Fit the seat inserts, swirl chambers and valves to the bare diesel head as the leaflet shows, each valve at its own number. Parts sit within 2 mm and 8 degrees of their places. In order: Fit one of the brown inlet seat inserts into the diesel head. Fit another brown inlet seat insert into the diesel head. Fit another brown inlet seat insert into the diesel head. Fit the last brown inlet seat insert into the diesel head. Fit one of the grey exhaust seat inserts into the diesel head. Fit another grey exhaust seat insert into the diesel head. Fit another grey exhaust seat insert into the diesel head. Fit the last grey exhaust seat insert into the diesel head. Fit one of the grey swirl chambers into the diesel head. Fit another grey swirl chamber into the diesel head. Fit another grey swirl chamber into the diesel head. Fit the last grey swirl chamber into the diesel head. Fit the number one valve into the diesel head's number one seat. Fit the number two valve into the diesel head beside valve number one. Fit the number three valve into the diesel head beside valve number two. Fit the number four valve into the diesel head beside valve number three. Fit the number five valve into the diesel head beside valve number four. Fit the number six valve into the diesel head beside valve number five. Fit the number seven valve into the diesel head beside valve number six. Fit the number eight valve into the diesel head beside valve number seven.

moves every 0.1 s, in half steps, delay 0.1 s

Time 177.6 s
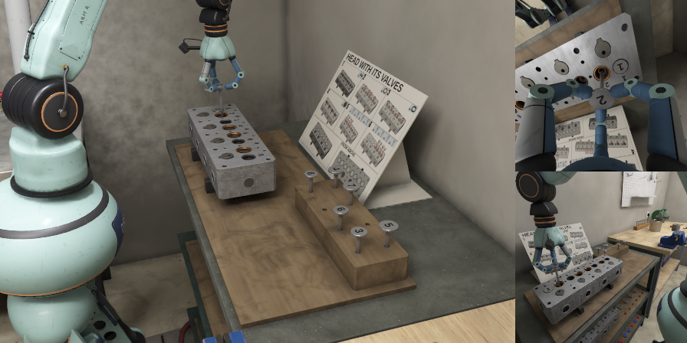C527 R471621611500600500559500581028t500478631i520511631m481511631e426514551

R499538501
R499538501
R500538500
R500538500
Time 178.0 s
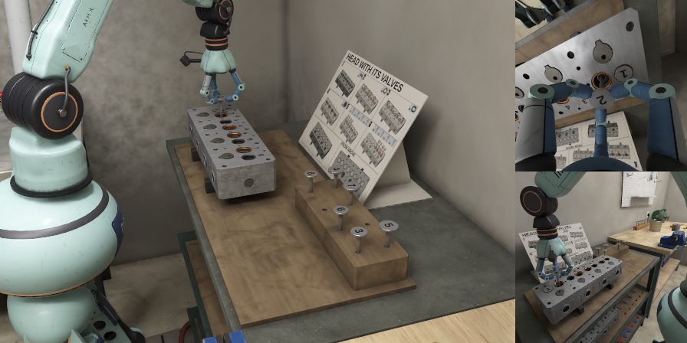C527 R470630611500600500559500581028t500479631i520511631m481511631e428517554

R500534500
R500528500
R500518500
R500510500
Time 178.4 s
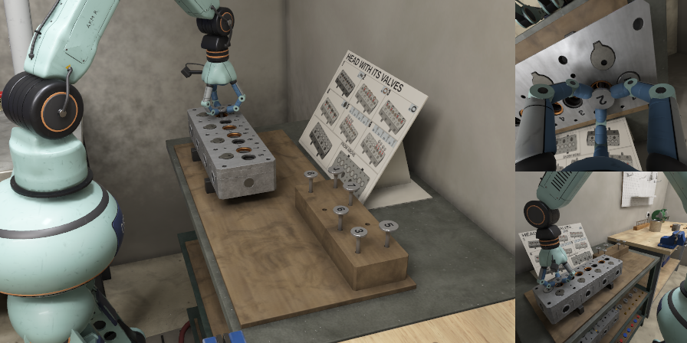C527 R470638611500600500559500581028t500479631i520511631m481511631e430520557

hold
hold
hold
R500498500t500508495i487493492m513494493
Rt500500501i499500500m501500500
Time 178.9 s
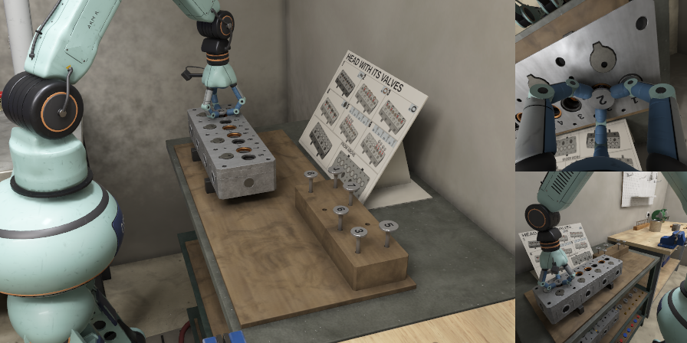C527 R470639611500600500559500581028t500479631i520511631m481511631e431520557

R500498500t500498500i501501500m499501500
Rt500496500i503502500m497502500
Rm498501499
hold
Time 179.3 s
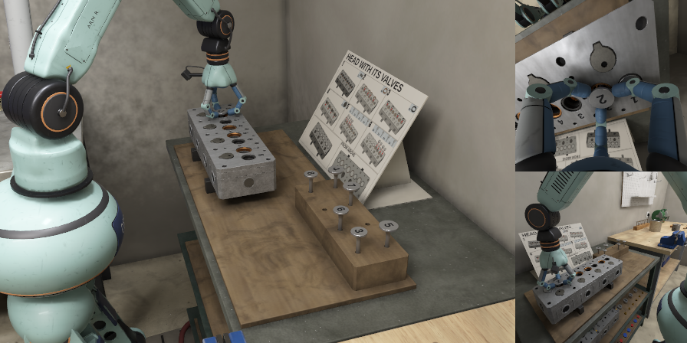C527 R470639611500600500559500581034t500475631i522513631m478513632e431520557

Rt500498500m498501500
Rt500498501i501501501
Rm498501501
Rt500499501
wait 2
R500488497t500499500i502501500m499501500
R504474493500502500500
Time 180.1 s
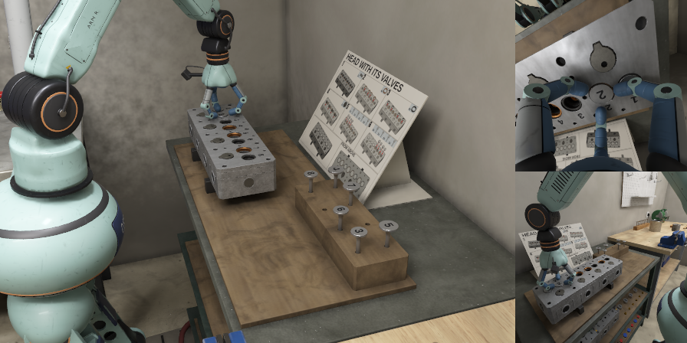C527 R470639611500600500559500581040t500472632i524514632m476514632e431520557

R516464471500504500500
R527462448500504500500
R537468428500504500500
R545476416
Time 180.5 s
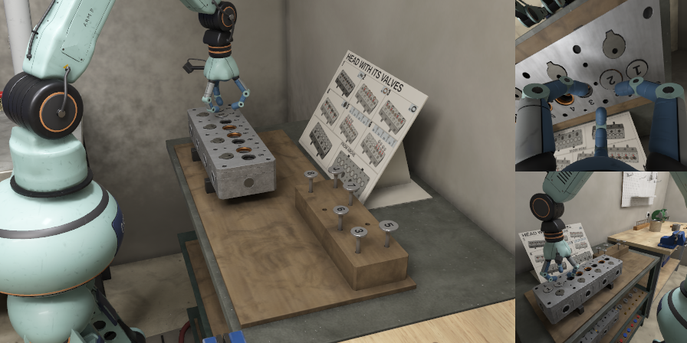C527 R473632605500600501561499579042t500471632i526515632m475515632e429516551

R549482412499504501500
R549484412
R549488409499504499500
R548490411499504499500
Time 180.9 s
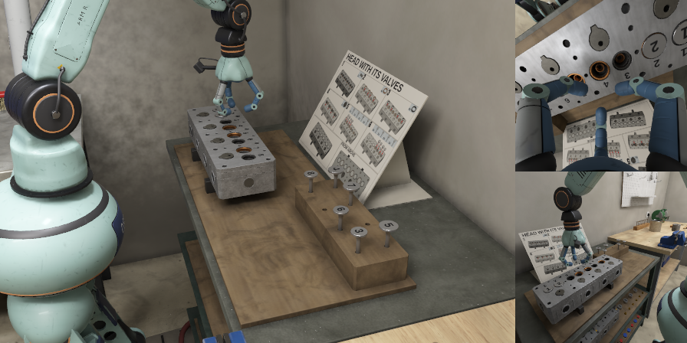C527 R483627585499600501563500578042t500471632i526515632m475515632e430512540

R548494411
R549496409499502499500
R549496409499504499500
R549496412
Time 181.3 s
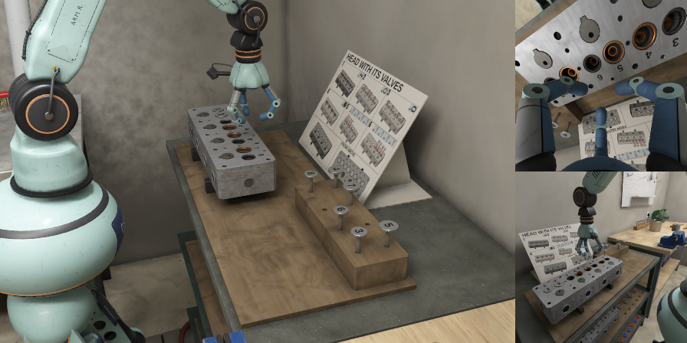C527 R494626565500600501564499576043t500471632i526515632m475515632e432510532

R549498412500504500500
R549500412
R549502409497504500500
R549502409
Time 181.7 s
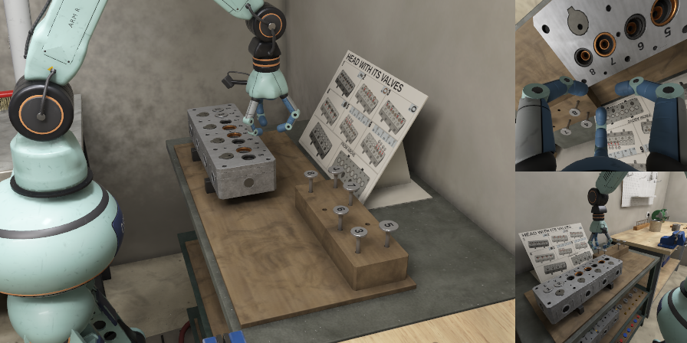C527 R504625545500600501566499575043t500471632i526515632m475515632e436511525

R548502411499504499500
R549502412
R549504409499504499500
R549504409
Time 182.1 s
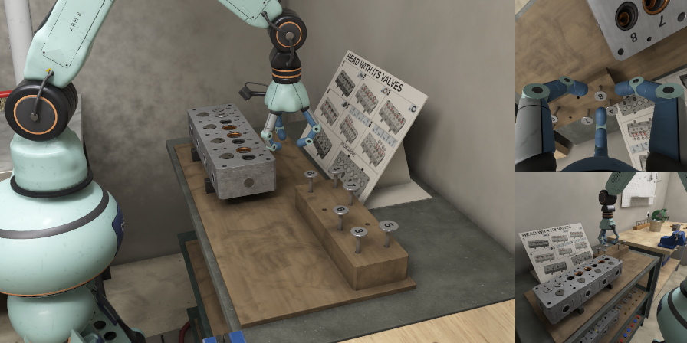C527 R514626524500600501568500573043t500471632i526515632m475515632e443514518

R549506412499504499500
R549506412
R549508409499504499500
R549508409
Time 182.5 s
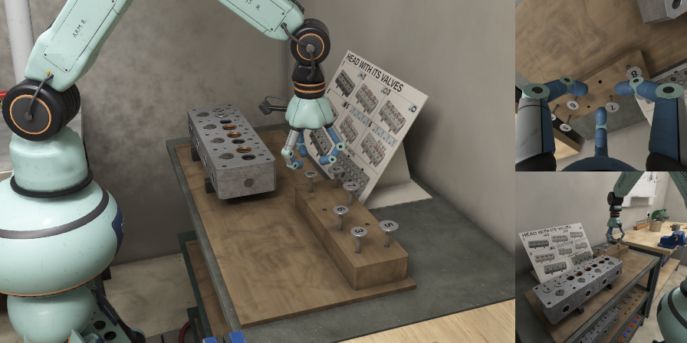C527 R525627504500600501570500571043t500471632i526515632m475515632e450520510

R549510412499504499500
R549512412
R548514411500502500500
R545518414500504500500
